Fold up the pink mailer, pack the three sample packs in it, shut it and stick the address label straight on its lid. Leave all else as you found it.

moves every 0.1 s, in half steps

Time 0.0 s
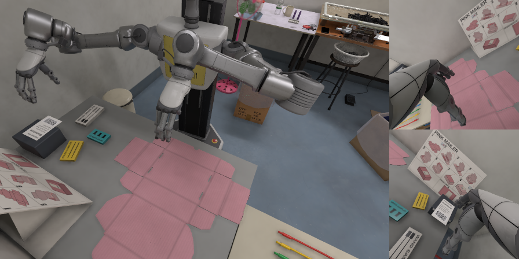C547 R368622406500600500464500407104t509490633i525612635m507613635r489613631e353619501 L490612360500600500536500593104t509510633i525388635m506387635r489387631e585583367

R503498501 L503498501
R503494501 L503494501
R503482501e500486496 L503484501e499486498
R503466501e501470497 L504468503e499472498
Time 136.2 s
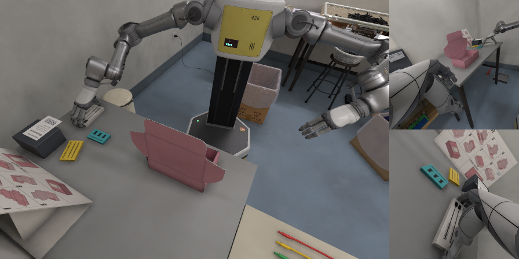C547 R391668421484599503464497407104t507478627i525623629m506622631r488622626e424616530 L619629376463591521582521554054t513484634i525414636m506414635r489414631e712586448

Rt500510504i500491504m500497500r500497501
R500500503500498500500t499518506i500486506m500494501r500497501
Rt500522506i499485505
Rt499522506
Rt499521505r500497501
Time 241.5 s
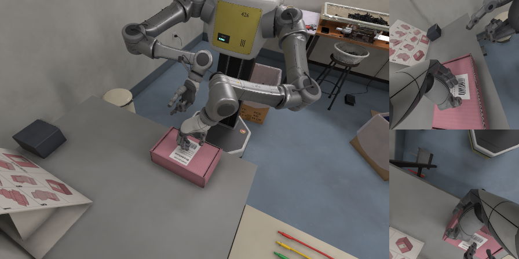C547 R486637407439528426515596525026t514522634i516580636m507547580r489544572e442597478 L512644366517599498598483493032t515473635i524424635m507425635r489425632e608604396

R440490550 L507520517i500501500
R461492534 L502524508
R482496516 L501520502
L503514501
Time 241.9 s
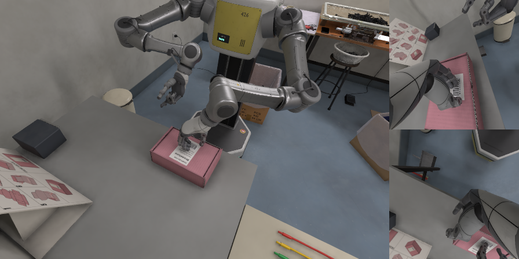C547 R477635415438528427515596525026t514521634i516580636m507547580r489544572e434595487 L512647368517599498598483493031t515473635i524426635m507426635r489425632e609607397

L504514500
R500500500 L504514500i501498501m500498501
hold
Lm499497501
Li501497501m499496501
Li501496501
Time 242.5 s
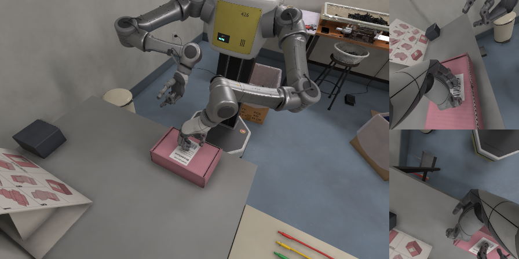C547 R476635415438528427515596525026t514521634i516580636m507547580r489544572e434595487 L512647368516599498598484493030t515473635i525427635m506427635r489425632e609607397

Lm500496501
Li501495501m500496501
R503498501
Li500495502m501496502
R503498501
Li500495502m501496502
Li500494502
Lm500496501
L505510502
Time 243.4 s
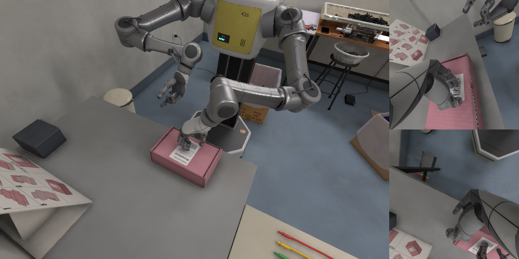C547 R477635415438528427515596525026t514521634i516580636m507547580r489544572e434595487 L512647368516599498598484493031t515473635i524427636m507425635r489425632e609607397

L504502500i501493501
L506486499m500497501
L513466495i501494500
L527450488t500502500i500499500m500500499r500498500
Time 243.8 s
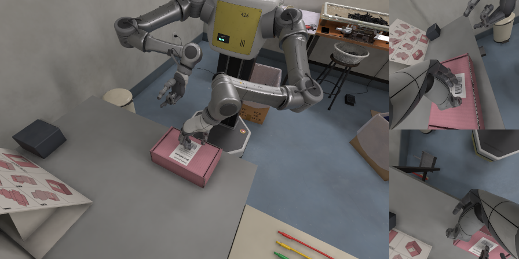C547 R477635414438529427515596525026t514521634i516580636m507547580r489544572e434595487 L514643367517599499598483493036t515473635i525420636m507421636r489425632e610605396

L552450475t499505499i500499499m500498499r500495500
L573458462t499509499i499496499m500495499r500491500
L583464452t499509500i499494499m500493500r500491500
L585466451
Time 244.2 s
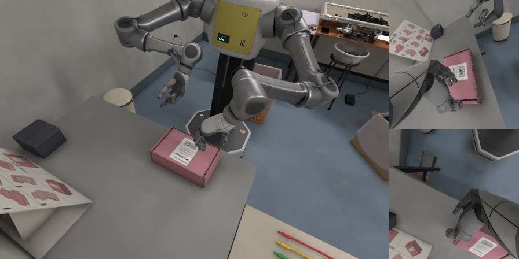C547 R477635415438528427515596525026t514521634i516580636m507547580r489544572e434595487 L528635359517599498598483493048t513481634i525417636m507417635r489417632e620600395

L586466453
L584466454t500501500
L584466454
L573468459
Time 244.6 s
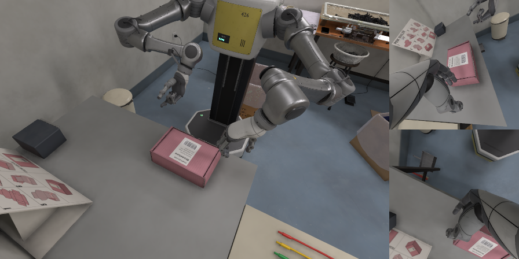C547 R477635415438528427515596525026t514521634i516580636m507547580r489544572e434595487 L546628349517599499598483493053t513484634i524414635m507415635r489414632e631594395

L553478472
L530486484
L511494494
L503496501
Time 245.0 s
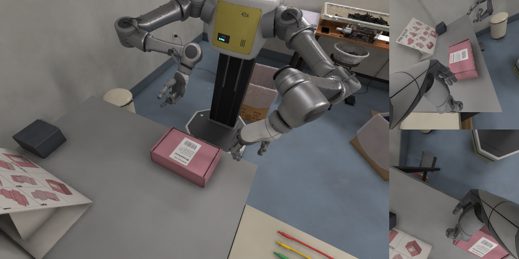C547 R477635414438529427515596525026t514521634i516580636m507547580r489544572e434595487 L554625344517599499598483493053t513484634i524414635m507415635r489414632e634592395

hold
hold
L499498503
hold
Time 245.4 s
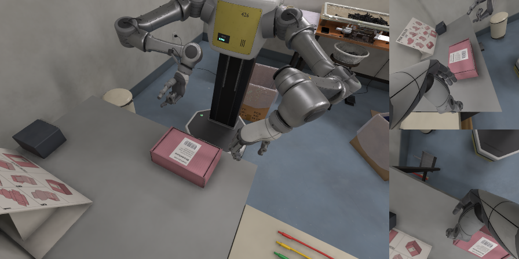C547 R477635414438528427515596525026t514521634i516580636m507547580r489544572e434595487 L554624344517598499598483493053t513484634i524414635m507415635r489414632e634592395

hold
hold
hold
hold
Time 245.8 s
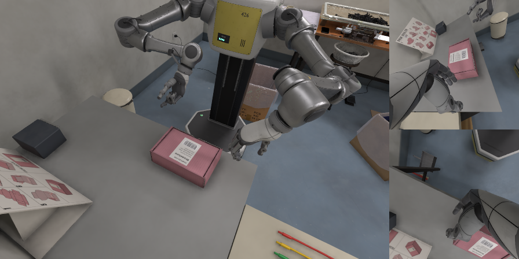C547 R477635414438529427515596525026t514521634i516580636m507547580r489544572e434595487 L554624344517598499598483493053t513484634i524414635m507415635r489414632e634592395

done
